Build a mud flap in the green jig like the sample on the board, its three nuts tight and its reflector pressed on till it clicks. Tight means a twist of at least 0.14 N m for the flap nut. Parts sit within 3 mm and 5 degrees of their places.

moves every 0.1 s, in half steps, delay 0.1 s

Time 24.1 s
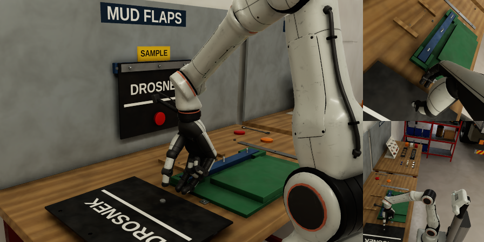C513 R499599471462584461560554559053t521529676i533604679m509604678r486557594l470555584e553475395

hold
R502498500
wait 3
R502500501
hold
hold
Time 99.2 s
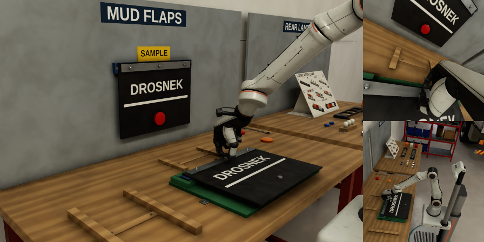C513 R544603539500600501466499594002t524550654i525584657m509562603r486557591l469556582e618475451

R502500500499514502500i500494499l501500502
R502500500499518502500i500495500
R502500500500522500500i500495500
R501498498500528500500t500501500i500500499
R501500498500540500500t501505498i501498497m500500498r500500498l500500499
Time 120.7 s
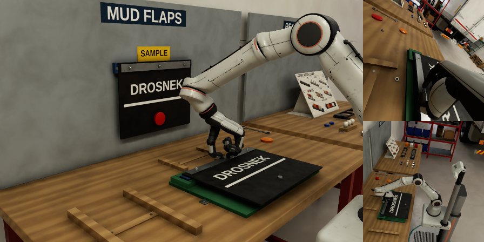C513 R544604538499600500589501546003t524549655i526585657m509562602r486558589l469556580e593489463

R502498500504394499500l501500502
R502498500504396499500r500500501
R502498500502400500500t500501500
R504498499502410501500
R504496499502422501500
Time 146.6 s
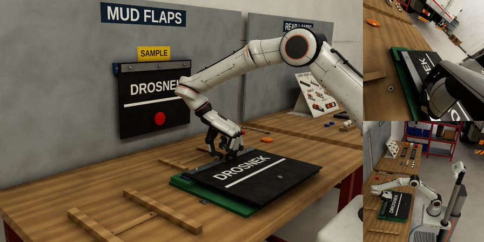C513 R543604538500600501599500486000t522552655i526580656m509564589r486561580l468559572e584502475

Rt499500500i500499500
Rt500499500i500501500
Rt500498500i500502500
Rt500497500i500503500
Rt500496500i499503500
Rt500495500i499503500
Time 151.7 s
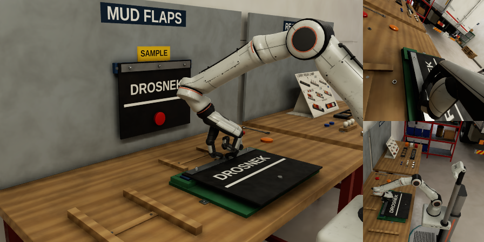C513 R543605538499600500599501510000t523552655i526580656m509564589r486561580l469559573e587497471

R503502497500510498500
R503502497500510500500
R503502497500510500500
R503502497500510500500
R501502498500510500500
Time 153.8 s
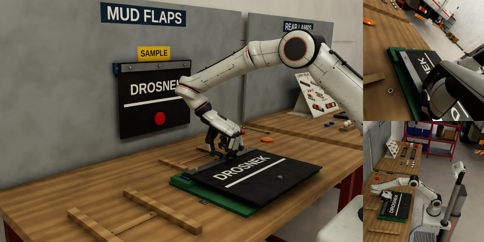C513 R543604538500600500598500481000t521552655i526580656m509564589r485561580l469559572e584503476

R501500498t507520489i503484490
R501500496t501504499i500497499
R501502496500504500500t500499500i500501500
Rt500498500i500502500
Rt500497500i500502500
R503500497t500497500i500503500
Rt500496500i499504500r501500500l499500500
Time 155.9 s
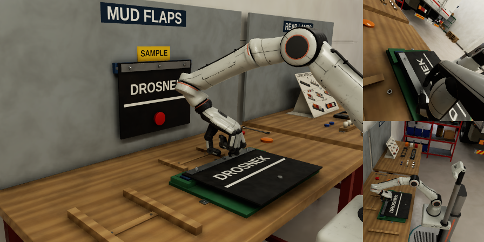C513 R543601538499600501598501481011t524543655i525589656m509562599r486559587l469556580e585501476

R497474532509454504500r500500503l501500502
R497488540512442505500m499500502r500500503l501500502
R496508544514434505500r500500503l500500502
R497522546516432504500m500500501r500499502l500499502
R495536545519432503500r500499502
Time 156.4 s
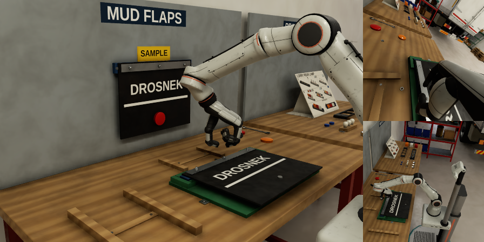C513 R542597548493600506596505526011t524544655i525590657m509562605r486558592l469556583e591493469

R496544542519434503500l501499501
R496546534517444502500
R497542528515456502500
R498532517511472501500
R502522510506484501500
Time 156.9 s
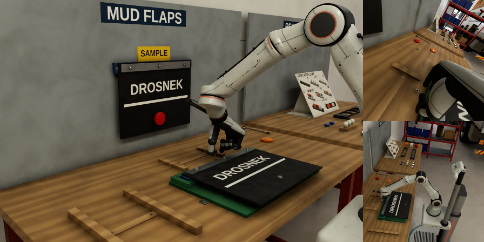C513 R540608559486598514568500573011t524544655i525590657m509562605r486557594l470555585e596488466

R501510504
hold
hold
hold
hold
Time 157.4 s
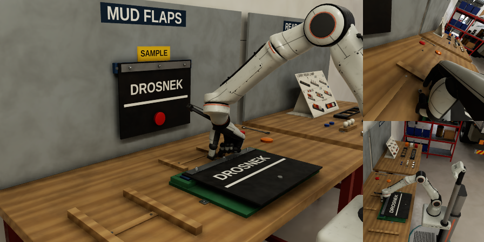C513 R540611560485598515563498578011t524544655i525590657m509562605r486557594l470555585e596489467

R502500500
R501500504
R499502506
R499502506500502500500
R499504506
R498502509500502502500
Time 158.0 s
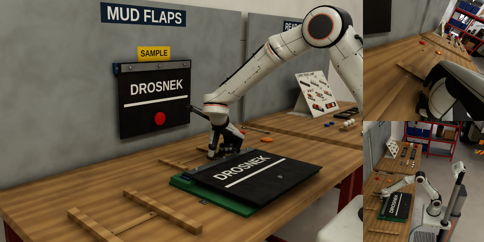C513 R539612562485598516564498577011t524544655i525590657m509562605r486557594l470555585e595490468

R498504507
R499504504500502500500
R500506502
R502506500
R502498500
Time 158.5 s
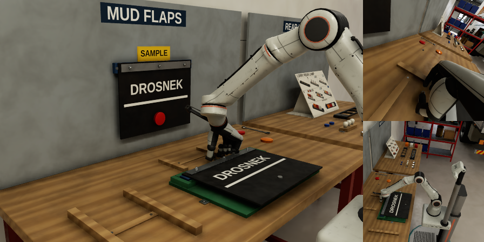C513 R539613563485598516565498576011t524544655i525590657m509562605r486557594l470555585e594491469

hold
Rl500501500
hold
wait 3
R502498500497500497500l501500500
R500498500494500491500
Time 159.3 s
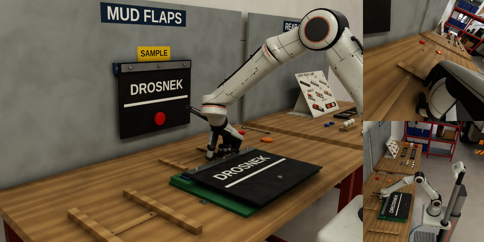C513 R539613563486598515565498576011t524544655i525590657m509562605r486557594l470556585e594491470

R499498502490500486500
R498500500488500484500
R500502500489500488500
R502504500
R502506500
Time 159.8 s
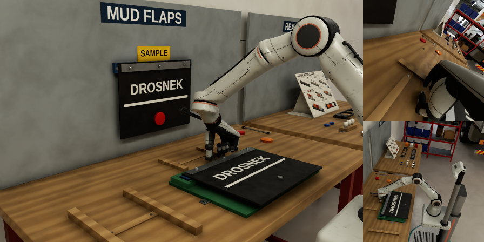C513 R539614563496600506564497576011t524544655i525590657m509562605r486557594l470556585e590495472

R502508500500500500500
R502498500
Ri500501500
hold
hold
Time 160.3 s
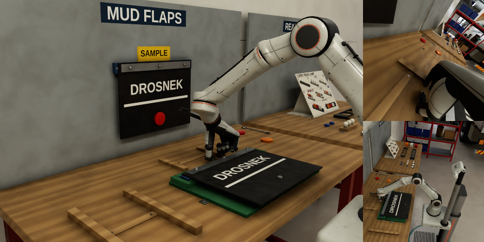C513 R539614563497600507564497576011t524544655i525590656m509562605r486557594l470556585e590496472

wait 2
R502498500500502500500
R501498498500510500500
R501498498500518500500
R501498498500526500500
R502496500498530500500
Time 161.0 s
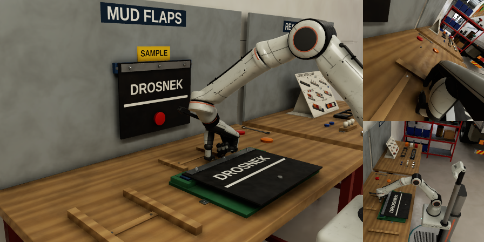C513 R539614563497600507571497570011t524544655i525590656m509562605r486557594l470556585e589497473

R502498500498530500500
R502500500500528500500
R501502498500518498500
R502504500500508498500
R504506499
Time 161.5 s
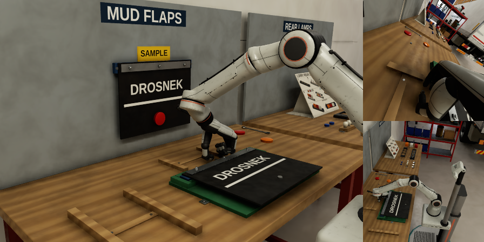C513 R539614563500600507585497552011t524544655i525590656m509562605r486557594l470556585e584503477

R502508500
R502506500
R502506500
R502506500
R502498500
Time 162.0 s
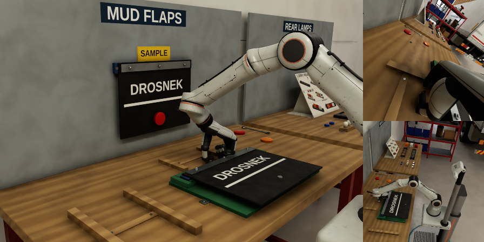C513 R539616563500600507586497552011t524544654i525590656m509562605r486557594l470556585e583504477

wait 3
Rr500499500
hold
Rt501501500i500499500
Rt500505500i500495500
Rr500501500
Ri501495500
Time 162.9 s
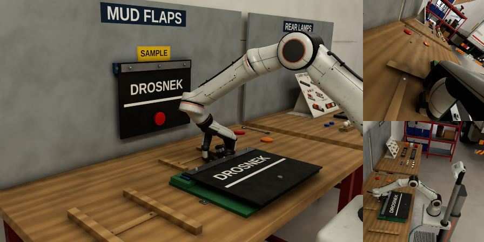C513 R539615563500600507586497552007t524546655i525587657m509562605r486557594l470556585e583504477

Rt500502500i500495500
Rt500502500i500495500
Rt500503500i500495500
Rt500503500i500495500
Rt501504500i501495500
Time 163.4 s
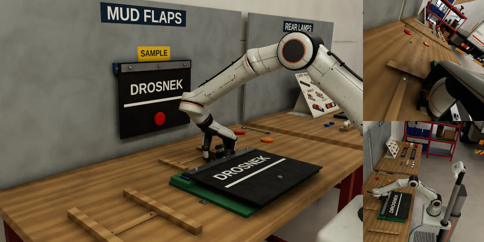C513 R539615563500600507586497552000t524550655i526581657m509562605r486557594l470556585e583504477

Rt500500499i500499499
Rt501502498i501497497m500500497r500500497l500500497
R502502500m500499495r500500496l500500496
Rt500504499i500496499r500500496
Rt500503500i500498500m500500495r500500496l500501496
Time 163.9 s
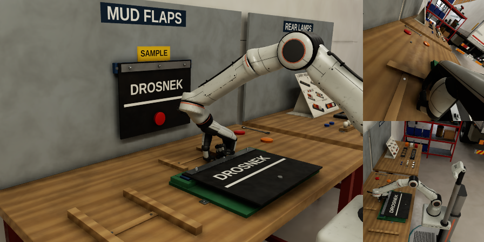C513 R539615563500600507586497552000t524550654i526579656m509561601r486557590l470556581e583504477

Rt500503499m500500496r500501496
Ri500497499m500501496l500501497
Rm500501497r500501497
Rt501504498i501496498m500501497r500501497l500501498
Rm500501497l500501498
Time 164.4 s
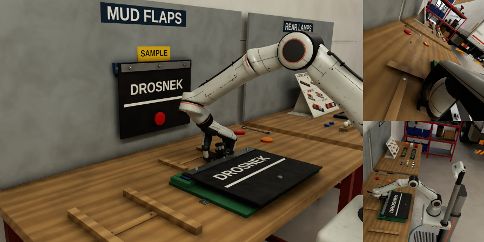C513 R539615563500600507586497552000t524550655i526579657m509563595r486558585l469557577e583504477

Rr499501498l500501498
Rm500500498r499502498
Rl501500499
hold
R502498500
hold
R502496500t500503499i500497499
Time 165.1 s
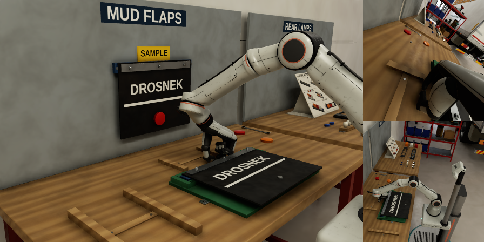C513 R539615563500600507586497552000t525550654i526579657m509563592r485560582l469559575e583504477

R502492500t500502499i500498499m500500502r500499501l500499501
R502486500m500500503r500499502l501499502
R501478498r500499502
R501470498t500503499m500500502r500500502l501499502
R500462490500496502500
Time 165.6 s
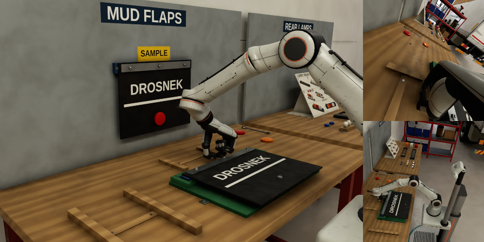C513 R539612563500600507586497552000t525551654i526579657m509563595r486559584l470558577e584503477

R495454481503492505500
R491448463513482509500
R487448448519470512500
R483456432524460515500
R481466424529452518500i501496498
